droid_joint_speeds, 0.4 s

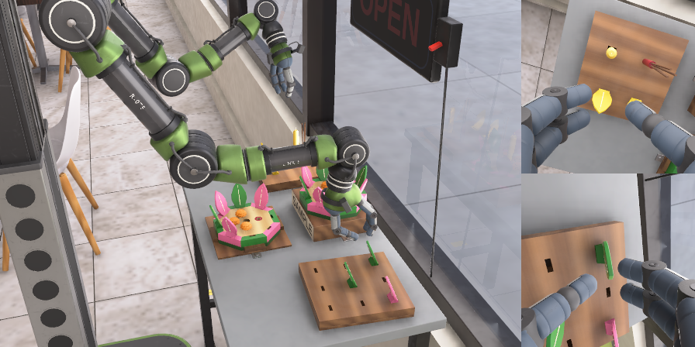R joints 7 24 72 -1 -109 -3, 646 -286 123, 44 -3 -90, 90 -6 44, 18, tips 0 -18 145, 12 17 147, -12 17 147. L joints 15 25 92 41 -107 102, 622 293 264, 10 5 -99, 22 -98 -2, 28, tips 0 23 146, 12 -22 147, -12 -22 147. Torso joints 767. Base. Camera 159 -1405 986, 19 85 -50, 97 -24 -4

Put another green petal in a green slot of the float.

[0.01, 0.04, -0.10, 0.00, 0.06, -0.01, 0.86, 0.000, 0.000, 0.000, 0.000, 0.000, 0.000, 0.000, 0.000, 0.000, 0.00, 0.00, -0.01, 0.00, 0.00, 0.00, 0.78, 0.000, 0.000, 0.000, 0.000, 0.000, 0.000, 0.000, 0.000, 0.000, 0.000, 0.000, 0.000, 0.000]
